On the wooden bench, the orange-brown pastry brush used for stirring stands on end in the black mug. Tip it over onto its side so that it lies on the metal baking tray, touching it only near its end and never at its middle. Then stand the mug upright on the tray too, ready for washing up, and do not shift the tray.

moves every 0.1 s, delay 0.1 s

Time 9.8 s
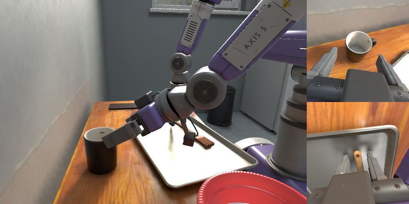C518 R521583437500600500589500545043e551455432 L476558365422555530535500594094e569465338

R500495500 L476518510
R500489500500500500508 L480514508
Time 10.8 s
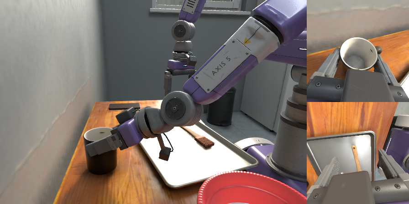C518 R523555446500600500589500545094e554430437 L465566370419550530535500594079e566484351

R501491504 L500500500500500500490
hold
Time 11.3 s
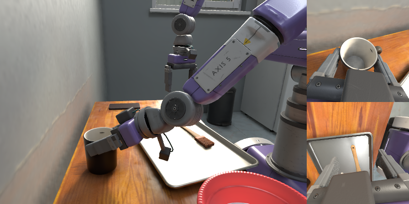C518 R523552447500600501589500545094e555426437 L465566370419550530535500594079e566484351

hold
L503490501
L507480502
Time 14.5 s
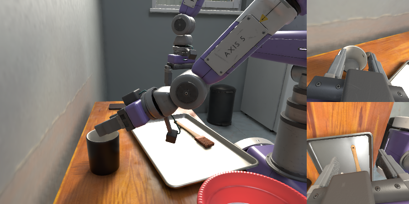C518 R523552447500600501589500545094e555426437 L469555371419550530535500594061e567471343

hold
hold
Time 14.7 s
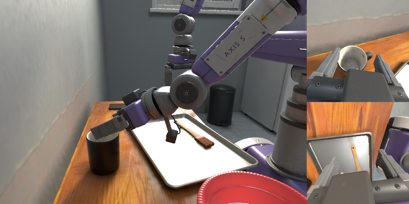C518 R523552447500600501589500545094e555426437 L469555371419550530535500594089e567471343

hold
hold
L499501497
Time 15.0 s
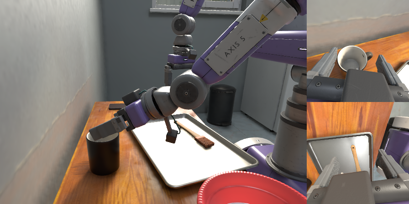C518 R523552447500600501589500545094e555426437 L469555371419550530535500594093e567471343

L498503493
L497509493
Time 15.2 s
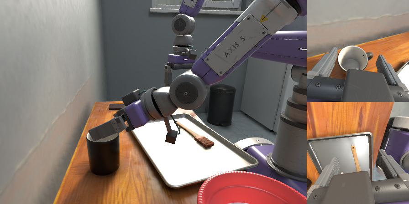C518 R523552447500600501589500545094e555426437 L469556370419550530535500594093e567472343

L497516495
L497520499
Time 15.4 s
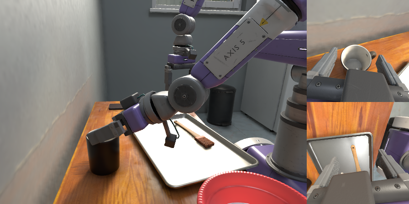C518 R523552447500600501589500545094e555426437 L468558369419550530535500594093e568474343

L498520500
L499515501
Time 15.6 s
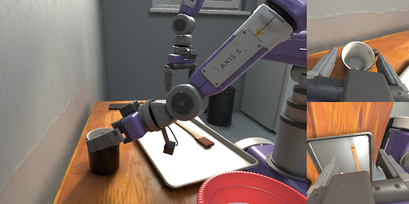C518 R523552447500600501589500545094e555426437 L467562368419550530535500594093e568478345

L499509500
hold
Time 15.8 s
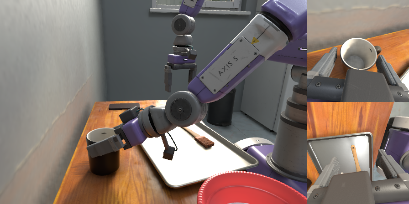C518 R523552447500600501589500545094e555426437 L467565369419550530535500594093e567482348

L500501500
hold
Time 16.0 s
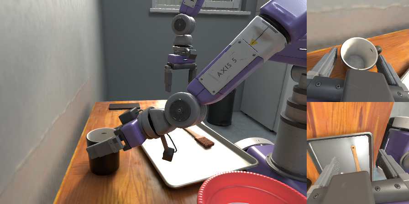C518 R523552447500600501589500545094e555426437 L467566368419550530535500594093e567483349

L500500500500500500460
L500500500500500500460
L500500500500500500460
hold
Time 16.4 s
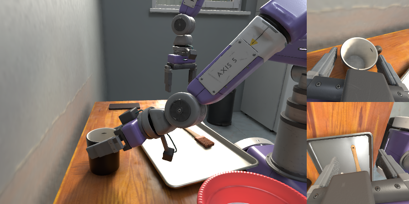C518 R523552447500600501589500545094e555426437 L467566369419550530535500594093e567483348

L500500500500500500460
L500500500500500500490
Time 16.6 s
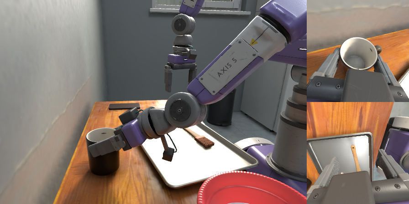C518 R523552447500600501589500545094e555426437 L467566369419550530535500594079e567483349

L500500500500500500490
L500500500500500500490
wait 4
L503490501
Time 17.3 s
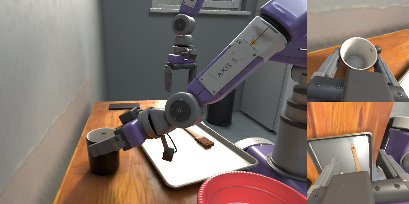C518 R523552447500600501589500545094e555426437 L467566369419550530535500594079e567483348

L506480502e505481480
L507472503
